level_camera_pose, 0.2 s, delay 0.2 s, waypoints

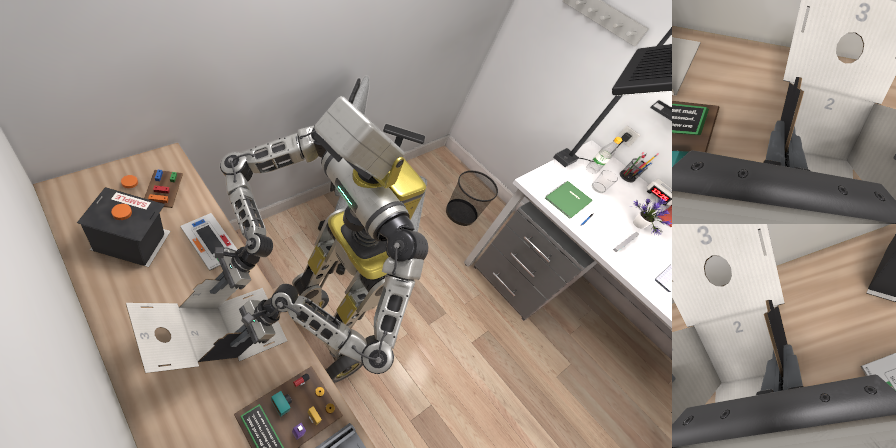R -167 1204 652, -59 74 -32, -47 0 88, 2. L -84 1205 492, -60 73 -32, -47 0 88, 2. Base. Camera 2141, 13 78 61, 99 -17 0
R458801413441574468453500588002 L479801373440573468453500588002 B500500500

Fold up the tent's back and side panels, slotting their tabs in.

R468801418423550460453500588000 L486801378424549458452500588000
